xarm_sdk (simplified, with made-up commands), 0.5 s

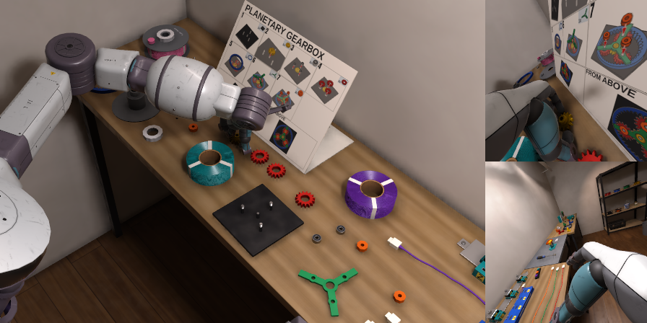R 646 -413 274, 77 14 -62, 16 -99 -2, 119, tips 21 -14 152, 30 130 154, 6 130 155. L 764 454 0, 0 2 -100, 11 -99 -2, 28, tips 24 -24 134, 25 -91 135, 8 -55 93. Base. Camera 318 -625 1143, 27 63 -72, 92 -39 0
right.set_servo_cartesian([646.3, -412.8, 273.8, -178.4, -51.6, 8.1])
right.set_gripper_position(850)
right.move_thumb(21.3, -13.5, 151.9)
right.move_index(30.0, 129.6, 153.6)
right.move_middle(5.7, 130.2, 154.5)
left.set_servo_cartesian([764.1, 454.0, -0.3, -178.9, -0.1, 6.4])
left.set_gripper_position(203)
left.move_thumb(24.0, -24.1, 133.7)
left.move_index(24.5, -91.4, 135.2)
left.move_middle(8.3, -54.6, 93.4)
base.move(0.0, 0.0, 0.0)

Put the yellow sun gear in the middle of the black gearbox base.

right.set_servo_cartesian([646.6, -412.5, 273.8, -178.3, -51.6, 8.1])
left.set_servo_cartesian([764.2, 454.1, -0.6, -178.8, -0.1, 6.4])
left.set_gripper_position(33)
left.move_thumb(24.8, -33.6, 131.8)
left.move_index(26.1, -80.8, 132.6)
left.move_middle(8.3, -54.6, 89.4)
base.move(0.1, 0.1, 0.0)
